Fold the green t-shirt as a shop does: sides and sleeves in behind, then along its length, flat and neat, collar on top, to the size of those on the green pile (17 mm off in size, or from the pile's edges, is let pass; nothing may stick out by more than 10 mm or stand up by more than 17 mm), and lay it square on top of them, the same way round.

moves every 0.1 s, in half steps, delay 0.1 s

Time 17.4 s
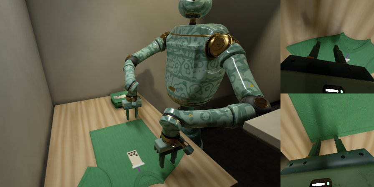C523 R487631453500600500409500459044e484555522 L528631365500600500409500459044e599563367

R501512502 L500512500
hold
hold
hold
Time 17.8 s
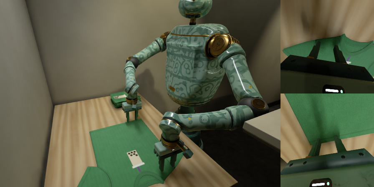C523 R488634453500600500409500459044e485557522 L528634365500600500409500459044e599565368

hold
R500500500 L501500502
R500504500 L501504502
R500510500 L501510502
R500512500 L500512500
R500512500 L500512500
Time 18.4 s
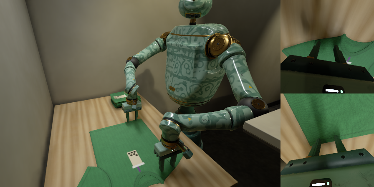C523 R487635453500600500409500459044e486557522 L528635365500600500409500459044e599565368

R501512502 L500512500
R502512501 L501512502
R502510499 L500510500
L500508500
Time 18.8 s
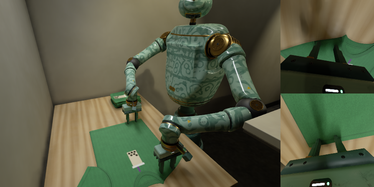C523 R487638452500600500409500459044e487559521 L528638365500600500409500459044e598566369

R501508502
R501506502
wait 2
R502504499
L502504499
hold
R501506502
hold
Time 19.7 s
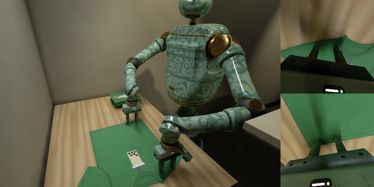C523 R487638452500600500409500459044e487559521 L528638365500600500409500459044e598567369

hold
R500504500500500500495 L499504498500500500495
R498504501 L498504499
R496506499500500500490 L495504497500500500490
R493506498500500500495 L495504497500500500495
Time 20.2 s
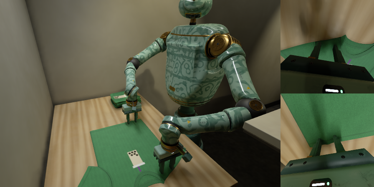C523 R487638452500600500409500459033e487559521 L528638365500600500409500459033e598567369

R493504498500500500497 L495506497500500500497
L495506497
R494506500501500502496 L495504497498500501496
R493506498 L495504497
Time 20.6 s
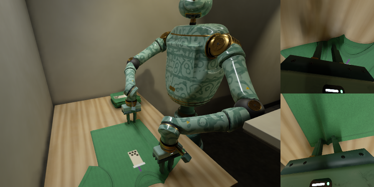C523 R486638452500600500409500459026e487558520 L527638364500600500409500459026e597567369

R491504498500500500495 L495504497500500500495
R491504498 L493506498
R491506498500500500496 L493504498500500500496
L495504497
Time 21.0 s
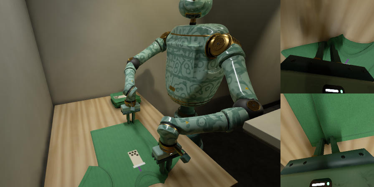C523 R485638451500600500409500459017e487558520 L526638364500600500409500459017e596567370

R494504500501500502495 L495504497500500500495
R493504498 L493504496
R493506498500500500496 L495506497500500500497
R493506498 L495504497
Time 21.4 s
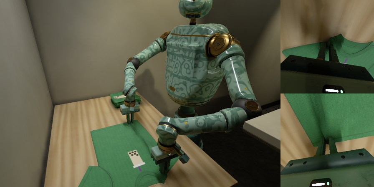C523 R484638451500600500409500459008e487558519 L525638364500600500409500459009e595567370

R494504500500500500497 L495504497498500501497
R494504500 L495506497
hold
R496506501 L498504499
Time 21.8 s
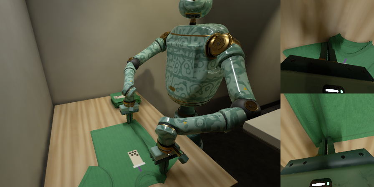C523 R484638451500600500409500459005e487558519 L524638363500600500409500459005e594568370

hold
R498504501501500502490
hold
R498506501
hold
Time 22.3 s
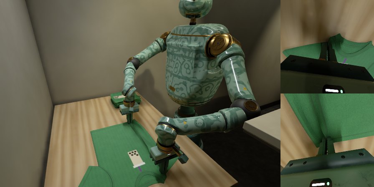C523 R484638451500600500409500459004e487558519 L524638363500600500409500459005e594568370

hold
hold
R498504501
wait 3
R498506501
hold
hold
R498504501 L500506500
hold
hold
R498506501 L499504498
hold
hold
R498504501
hold
L500506500
R498506501
L500504500
hold
R498504501
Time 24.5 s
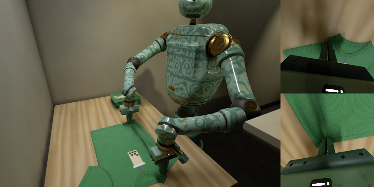C523 R484638450500600500409500459004e487558519 L524638363500600500409499459005e594568370

hold
L499506498
hold
R498506501 L500504500
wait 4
R498504501
L499506498
hold
R498506501
L500504500
hold
hold
R499504502
L499506498
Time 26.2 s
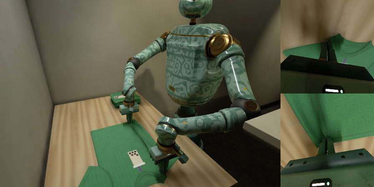C523 R483638450500600500409500459004e487558519 L524638363500600500409499459005e594567370

hold
R498506501
L500504500
hold
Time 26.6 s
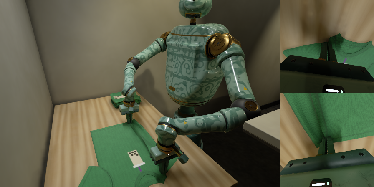C523 R483638450500600500409500459004e487558519 L524638363500600500409499459005e594567370

hold
hold
L499506498
R498504501
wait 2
R496500501 L498500499
R496494501 L496494499
R494486500 L495488497
R493480498 L495480497
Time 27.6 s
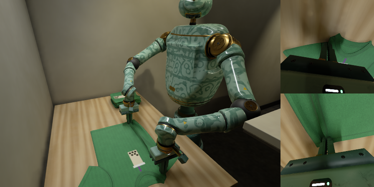C523 R483637450500600500409500459004e487558519 L523638363500600500409500459005e594567370

R493474498 L493474496
R493472498 L493470496
R491468496 L493468496
R491468498499500498500 L493466496
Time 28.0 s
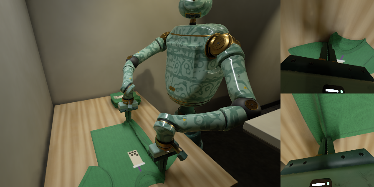C523 R481632450499600500409499459004e485555519 L522633362500600500409499459005e593566369

R491466498 L491466496501500498500
R491468498 L491468496
R491468496 L491470496
R491470496 L493470496
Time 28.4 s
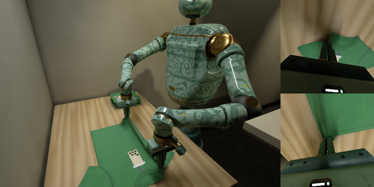C523 R479625449500600500409500459004e483550519 L520626361501600500409501459005e591562367

R493474498 L495472497
R494476500 L495476497
R496480499 L495482497
R498486499 L497486497
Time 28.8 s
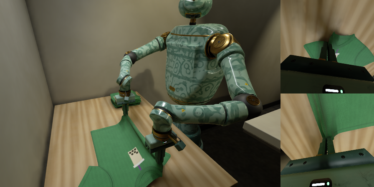C523 R478619449500600500409500459004e481547519 L518620361500600500409501459005e590561365

hold
R500496500
hold
hold
L500498500
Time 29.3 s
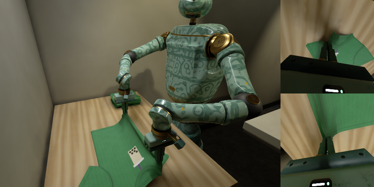C523 R477618448500600500409500459004e481546519 L518619360501600500409501459005e590560365

R498494501 L498492501
R496488499 L496486499
R493480498 L495480497
R493474496 L493476496
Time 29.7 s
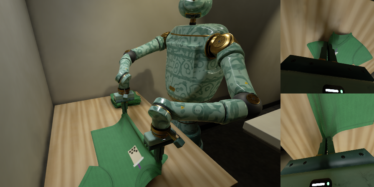C523 R477617448500600500409500459004e481545519 L517617360501600500409501459005e589560365

R490468494 L491468496
R488466495 L488464495
R488464495 L486462495
R486460493 L486460495
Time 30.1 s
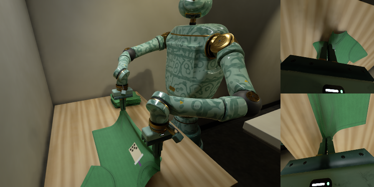C523 R474609447500600500409500459004e480540518 L515610359501600500409501459005e587556364

R486458493 L486458495
R486458493 L486458493
R486462495 L488462495
R486464495 L488464495498500501500
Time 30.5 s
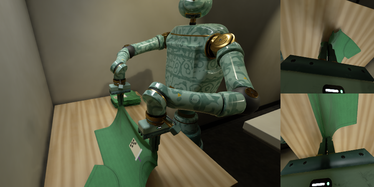C523 R471601445500600500409500459004e479535517 L512601358501600500409501459005e583553362

R491468496502500499500 L491468496
R491470496 L491470496
R493478496 L493476496
R495482497 L493482498
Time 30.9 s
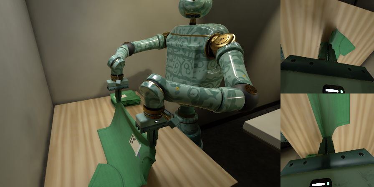C523 R469596444500600501409501459004e478532516 L510596357500600499409500459005e582551362

R498490499 L498490501
hold
hold
hold
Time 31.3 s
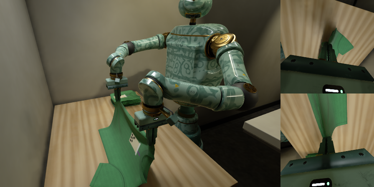C523 R468594444501600501409501459004e479530515 L509594356500600500409500459005e580550361

hold
hold
R502498501
hold
R501498502
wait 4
R502500501 L502498501501500502500
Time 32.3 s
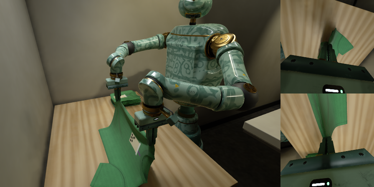C523 R469594444500600501409501459004e478530515 L509594356500600500409500459005e580550361

R505502503499500502500e499508511 L505502503
R510506506497500505500e497514513 L509506502499500504500
R512508507 L512510505
R514510507499500502500 L514510507499500504500
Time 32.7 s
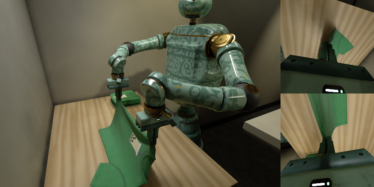C523 R470595445498600499409498459004e478532517 L510595357498600499409498459005e582550361

R517512508499500502500 L516512506
R519512510497498505500 L519512508499500504500
R519514510 L519514510497500505500e529512501
R519516510499500504500 L521514509497500505500
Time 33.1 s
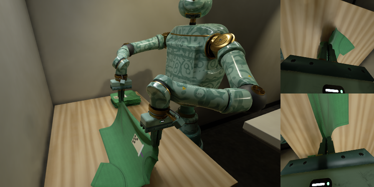C523 R473597446496600498409495458004e478534519 L514598358495600499409495459005e587551361

R521516511499500504500 L521516511499500504500
R523518510498500507500 L523518509497500505500
R523520510497500505500 L525520510497500505500
R524522512497500505500 L523520510497500505500
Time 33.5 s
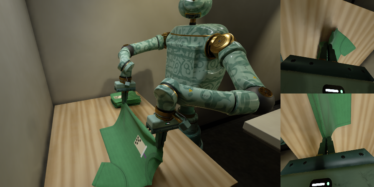C523 R477601448492600496409491459004e477536522 L518602360492600496409491459005e594553361

R524522512497500505500 L523522510497500505500
R526524512497500505500 L524524512498500507500
R526526512499500504500 L528526511
R529524509500500506500 L531526508500500506500
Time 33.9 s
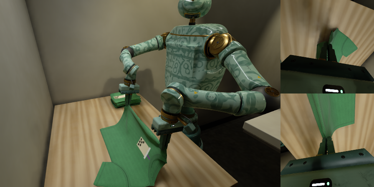C523 R482607451489599494410487459004e477540525 L522606363488599495410487459005e601553361

R497490495502500499500 L504502499500500500500
R483478490501500496500
hold
L503500497
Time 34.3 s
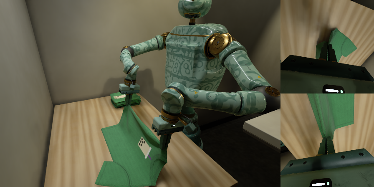C523 R482606451490599495410488459004e477539524 L522606363488599494410487459005e601553361

R503498497
hold
hold
hold
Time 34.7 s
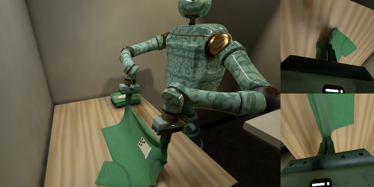C523 R482606451490599494410488459004e477540524 L522606363488599494410487459005e601553361

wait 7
Le500512506
Le499536519
L503500497
hold
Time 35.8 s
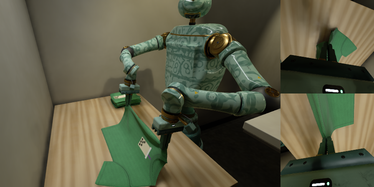C523 R482606451490599494410488459004e477540524 L522606363488599494410487459005e601554361

hold
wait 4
R498496494 L498496492
R494492491 L493492489
R489488490 L489490488
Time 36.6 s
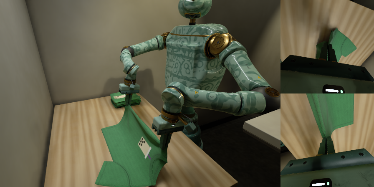C523 R481605450489599494410488459004e477539524 L522605362488599494410487459005e600554361

R485486489 L485488489
R479484489 L480486489
R477482490501500502500 L479482489
R477482490 L477480490499500502500
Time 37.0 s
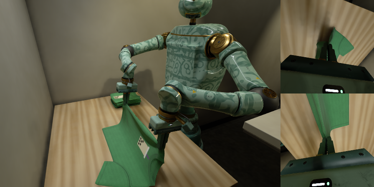C523 R478602448489599495410488459004e477537523 L518603360489599495410487459005e597554361

R474480488 L474482488
R472482487 L471482485
R470484487499500502500 L471484485
R472484487 L473484484
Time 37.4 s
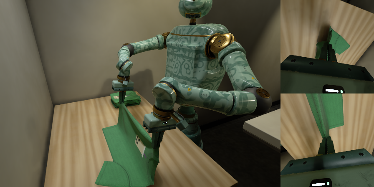C523 R472599445489599495410488459004e477535521 L513599357488599495410486459005e592554361

R472484489 L474486486
R472488489 L474488486
R472490489501500502500 L474490486
R474492488 L476492488
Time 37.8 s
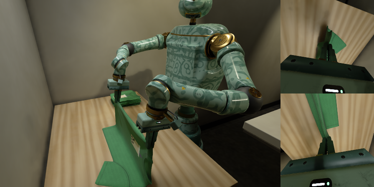C523 R465596442488599494410487459004e478532517 L506597354488599495410487459005e584553362

R477492490 L479494489
R480494493 L480496489
R482494494 L483496490499500502500
R486496493 L488496493
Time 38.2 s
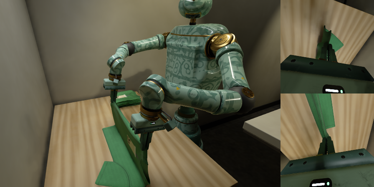C523 R461595441488599495410486459004e479531515 L502596352488599495410486459005e580553363

R490498494 L490496494
R494500500501500502500
hold
R501498502
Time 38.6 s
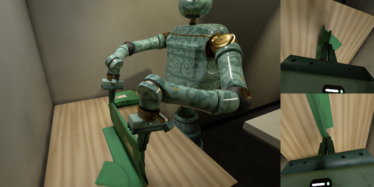C523 R459595440487599495410486459004e479531514 L500596351487599494410486459005e578553364

hold
hold
hold
hold
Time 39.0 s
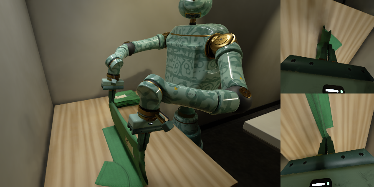C523 R459595440487599495410486459004e479531514 L501596351487599494410485459005e579553364

hold
hold
hold
hold
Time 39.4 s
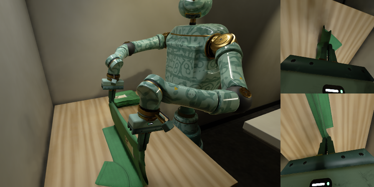C523 R460595440487599495410486459004e479531514 L501596351487599494410485459005e579553364

hold
hold
Le497508505
Le491524515
Le486538526
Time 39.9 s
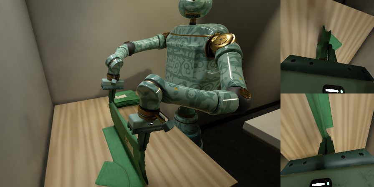C523 R460595440487599495410486459004e479531514 L501596351487599494410485459005e578554364

Le480546534
Le477548539
L502500499e474546542
Le468542545
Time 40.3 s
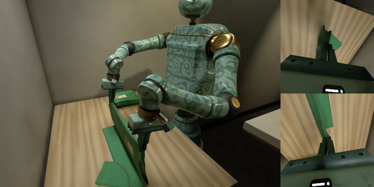C523 R460595440487599495410486459004e479531514 L501596351486599495410485459005e574565373

Le467538548
L502500499e474524536
L502500499498498499500
hold
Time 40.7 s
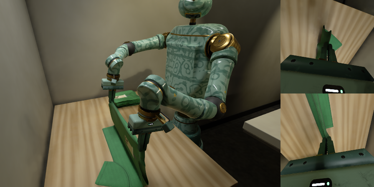C523 R459595440487599495410486459004e479531514 L501596351487599495410486459005e569570379

hold
hold
hold
hold
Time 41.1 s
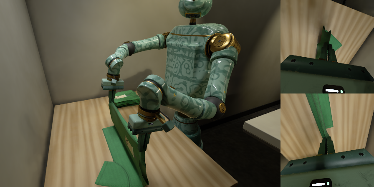C523 R459595440487599495410486459004e479531514 L501596351487599494410486459005e569570380

R559528528499500502500 L559526528499500502500e579524488
R616558557497500505500e485546568 L616554557497500505500
R647578571496498509500e491560570 L647576571496502509500
R643584566495498512500e500542539 L641582567497502511500
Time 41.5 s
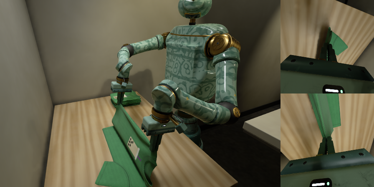C523 R474602447484598493410482459004e477535521 L515603358484598492410482459005e584576379

R619582552494500510500e503516510 L617582552496500509500
R586566538496500507500e502500491 L584568536496500507500
R552544526e503498487 L553546521497500505500
R527526516501500502500 L530526511
